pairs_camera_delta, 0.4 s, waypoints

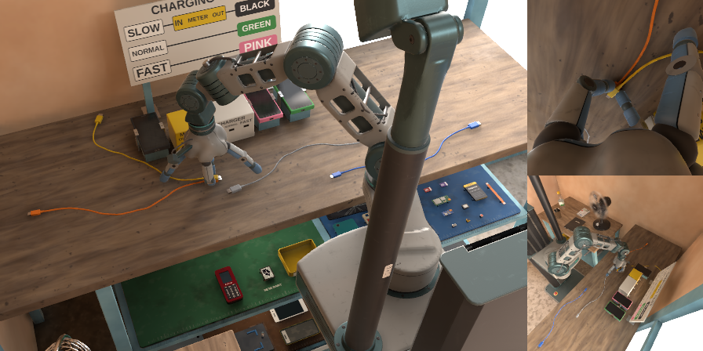R -128 -1 1494, 6 68 73, -7 -73 68, 9, tips 0 -13 158, 113 0 147, 0 14 158, -113 0 147. Base. Camera 1123, 0 -68 -74

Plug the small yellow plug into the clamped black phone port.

position x=-15 y=-21 z=-25 rotation rx=+0.7 ry=-4.8 rz=-8.1 grip=-9 thumb thumb_x=+0 thumb_y=+4 thumb_z=-2 index index_x=-3 index_y=+0 index_z=+2 middle middle_x=+0 middle_y=-6 middle_z=-3 ring ring_x=+1 ring_y=+0 ring_z=+1 | base forward=+0 left=+0 turn_left=+0.0
